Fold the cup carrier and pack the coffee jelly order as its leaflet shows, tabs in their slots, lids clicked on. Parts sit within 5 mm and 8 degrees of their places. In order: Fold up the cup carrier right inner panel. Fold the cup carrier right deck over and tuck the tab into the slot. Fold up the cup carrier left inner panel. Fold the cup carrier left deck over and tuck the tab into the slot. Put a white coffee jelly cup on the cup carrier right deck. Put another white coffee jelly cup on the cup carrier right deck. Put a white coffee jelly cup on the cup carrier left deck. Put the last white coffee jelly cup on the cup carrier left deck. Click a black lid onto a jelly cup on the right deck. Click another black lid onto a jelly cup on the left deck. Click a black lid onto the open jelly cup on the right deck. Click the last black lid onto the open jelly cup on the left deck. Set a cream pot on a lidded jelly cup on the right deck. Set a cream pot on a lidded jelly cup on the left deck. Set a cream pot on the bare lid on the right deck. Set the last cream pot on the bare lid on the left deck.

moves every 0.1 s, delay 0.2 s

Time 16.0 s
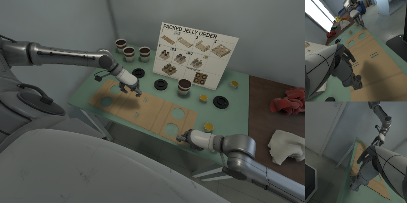C557 R538661293473595513414469541030t514519622i517583624m507547580r489543571e634604217 L470651356501600500406501534031t514482623i517418624m507453580r489457572e379562329 E528557

L498517496t500498499i500501499m500500501
L500509499t500501497i499496500m500500501r500500501
Lt500500498
hold
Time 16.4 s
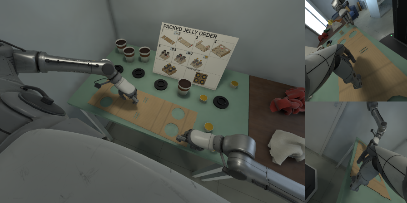C557 R538661293473595513414469541030t514519622i517583624m507547580r489543571e634604217 L467663354500600500410500543028t514481624i517420623m507453580r489457570e380569329 E528557

hold
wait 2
L501498498
hold
hold
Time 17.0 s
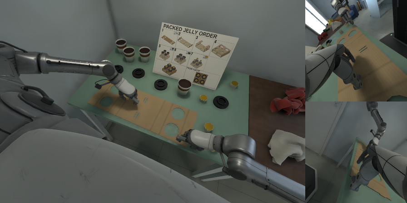C557 R538661293473595513414469541030t514519622i517583624m507547580r489543571e634604217 L467663354500600500409500542029t514481622i516418623m507453581r489457571e380569329 E528557

hold
L500502499
L501506499
L501508499
L500508500
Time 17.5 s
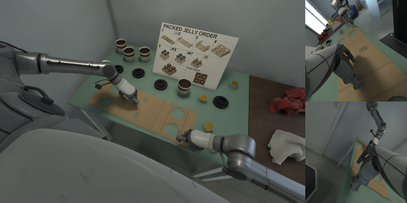C557 R538661293473595513414469541030t514519622i517583624m507547580r489543571e634604217 L467664354500600500409500543029t514481622i516418623m507453581r489457571e380569329 E528557

L500507500
L501507499
L500507499i500499501
hold
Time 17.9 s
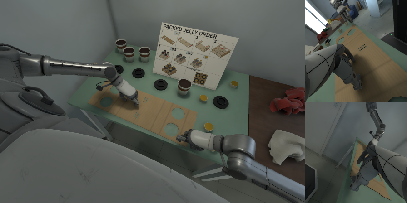C557 R538661293473595513414469541030t514519622i517583624m507547580r489543571e634604218 L467667354500600500409500543030t514482622i517418622m507453581r489457571e381572330 E528557

L499507499500500500500i499498502
Lt500498502i499498503
R499500500
R499504501499500499500
R498508503498500497500 Li499497503
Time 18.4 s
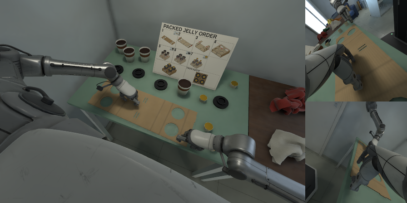C557 R538661294472595514414469541030t514519622i517583624m507547580r489543571e634604218 L467667355500600500409500542030t514482621i517419622m507453581r489457571e381572330 E528557

R497510504498500496500 Lt500498502
R496510503499500496500 L499507500
R493506503499500497500 Lt500497502i499496503
R492503504
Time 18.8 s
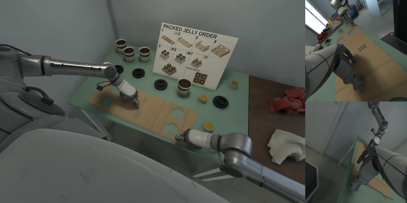C557 R537665295476596511413473541030t514519622i517583624m507547580r489543571e632606220 L467667355500600500409500542030t514482622i517419623m507453581r489457571e381572330 E528557

R493503504
R495501502 L500508499i499496503
R497497501501500502500 Lt500498501
R500493500
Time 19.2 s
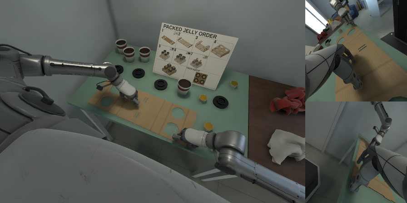C557 R534666296479597510412477542032t514517621i517583624m507547580r489543571e630609223 L467666355500600500409500543029t514481623i517418623m507453581r489457571e381572330 E528557

R507494497501500502500t501504501 Li499495503
R514499494t501505500
R512506494499500498500t500502500
R504509498498500495500t500500499 Li498494502
